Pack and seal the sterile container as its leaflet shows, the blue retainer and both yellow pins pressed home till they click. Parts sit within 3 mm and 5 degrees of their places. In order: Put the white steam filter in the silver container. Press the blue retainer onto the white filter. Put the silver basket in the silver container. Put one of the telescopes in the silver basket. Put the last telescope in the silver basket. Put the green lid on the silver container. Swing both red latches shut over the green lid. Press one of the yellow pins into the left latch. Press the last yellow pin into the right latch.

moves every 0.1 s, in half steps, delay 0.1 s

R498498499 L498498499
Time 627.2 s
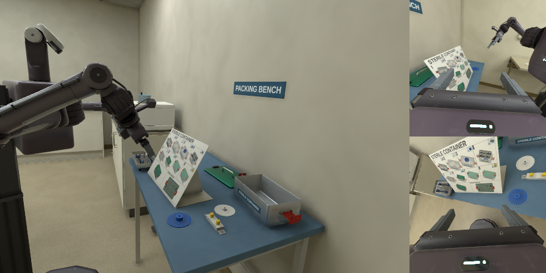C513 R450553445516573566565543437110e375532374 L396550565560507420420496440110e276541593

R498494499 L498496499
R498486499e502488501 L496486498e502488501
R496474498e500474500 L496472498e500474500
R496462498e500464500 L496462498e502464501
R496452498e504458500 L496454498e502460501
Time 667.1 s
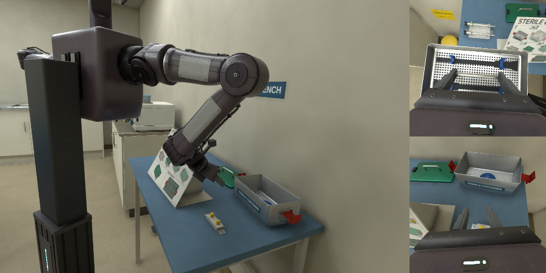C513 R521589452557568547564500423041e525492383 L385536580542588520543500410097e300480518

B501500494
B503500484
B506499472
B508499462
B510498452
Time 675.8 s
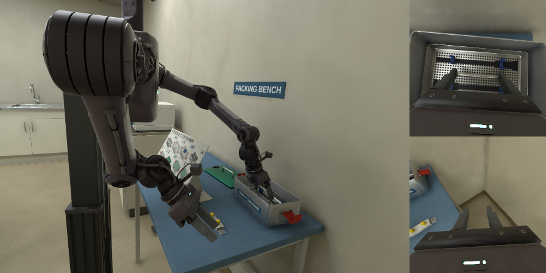C513 R514589376573568492490500401041e467492326 L575611478544588516534500406097e502511518

L498502501
L498504501
hold
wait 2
L499504502500500500514
L497500503
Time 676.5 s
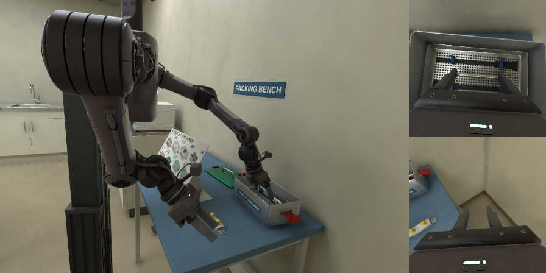C513 R514589376573568492490500401041e467492326 L575611478545588516534500406097e502511517

hold
hold
hold
hold
hold
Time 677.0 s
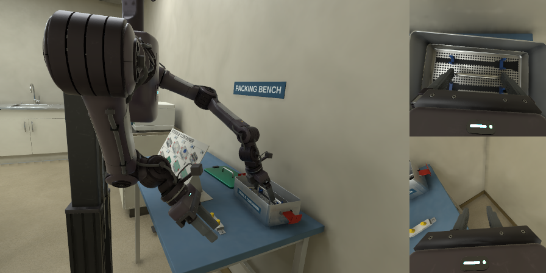C513 R514589376573568492489500401041e467492326 L575611478545588516534500406110e502511518

hold
hold
L498480501
L497460503499500498500
L491440513499502496500
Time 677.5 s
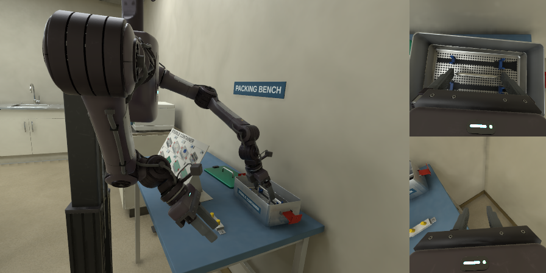C513 R514589376573568492490500401041e467492326 L575607478545588516534500406110e503509520

L482428526501502496500
L471424547504502493500e497450567
L460430565504504491500
L451442580503504489500
L447454587505504486500
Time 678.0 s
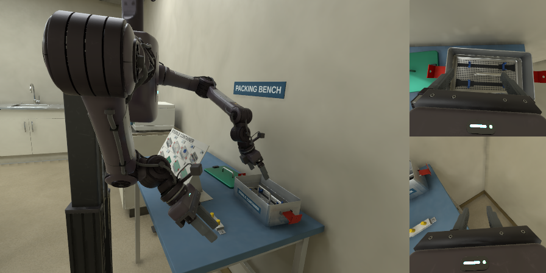C513 R514589376573568492490500401041e467492326 L567588492553583517531499405110e500497541

L444466592505504486500
L444472592505506486500
L444474592505506486500
L442474592505504486500e421464584
L440476593503504487500e402468582
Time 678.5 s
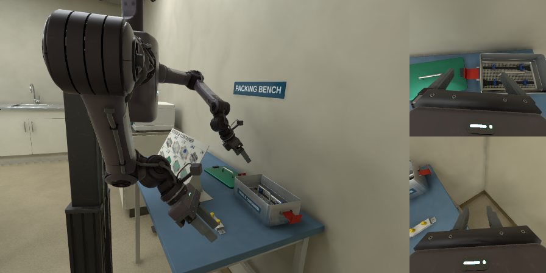C513 R514589376573568492490500401041e467492326 L552580517564575517526500404110e481488567

L441478588503504489500e381492580
L444478584501504489500e362510571
L451480578502504491500e362518550
L464484559502502493500e396514530
L476488540e432506516
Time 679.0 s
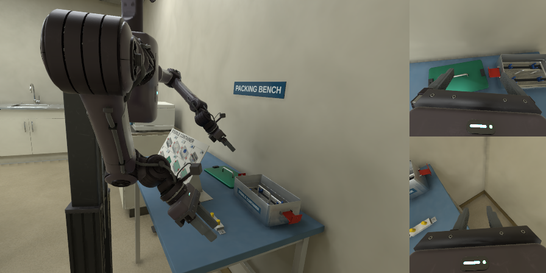C513 R514589377573568492490500401041e467492326 L538574538571569516523499403110e447489583

L489494520
hold
hold
hold
hold
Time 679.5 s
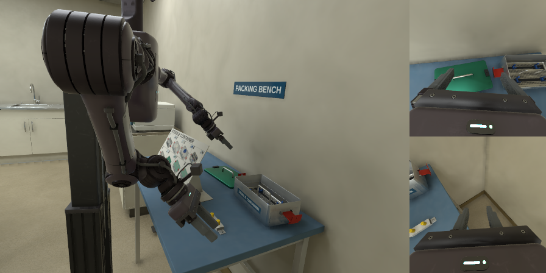C513 R514589376573568492490500401041e467492326 L538574540571569516523499403110e443489584

hold
B503501500
B513504501
B526509502
B535512502
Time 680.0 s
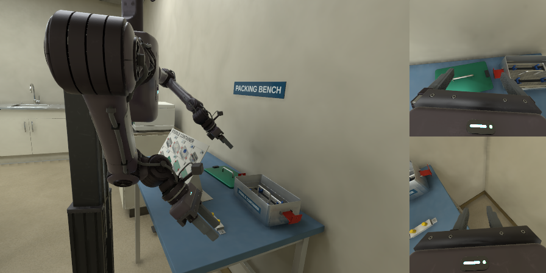C513 R518589378573568493490500401041e473492329 L540573542571568517524500403110e448489587

L510508508 B536512502
L506506507500500500500 B531510502
B519507501
hold
hold
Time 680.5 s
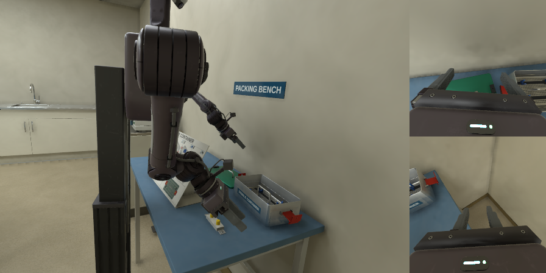C513 R534589388573568492490499400041e485492336 L556575552571569517524499403110e458489594

hold
hold
hold
hold
hold
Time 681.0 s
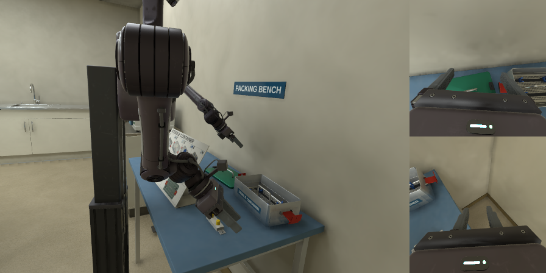C513 R532589386573568493490500400041e485492335 L554574550571568517524500403110e459489594

hold
hold
hold
L487506512500496500460
R502500501 L477514529499490502460
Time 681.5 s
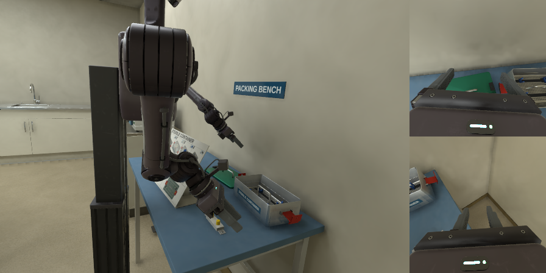C513 R531589386573568493490500400041e485492336 L552574551571568518525500403110e457489594

L459524548499482504460
L442530561498474507500
L431532568498468507460
L427532569498464507460
L430530566496462507460
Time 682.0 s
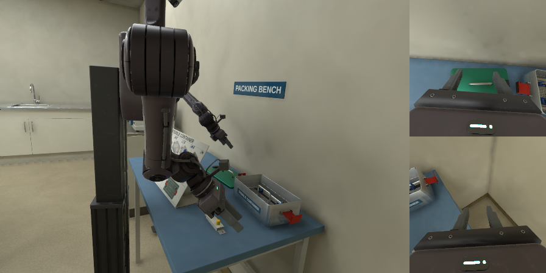C513 R531589387573568493490500400041e485492336 L537582568560573533549500413057e446490594

L433526561496462507468
L432522557496464507500
L430518556496464507500
L429514552493462506500
L428512548493462506500
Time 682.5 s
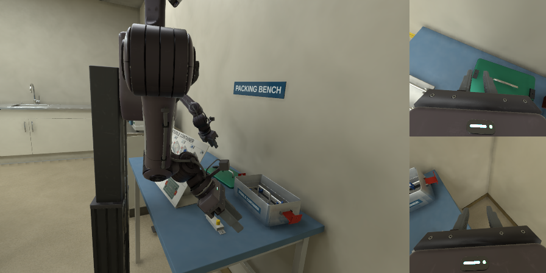C513 R532589387573568493490500400041e485492336 L519588583541578547576499435025e438489594

L427510546493462506500
L427508544493462506500
L426504540493464504500
L425502538493462504500
L422500535490462503500
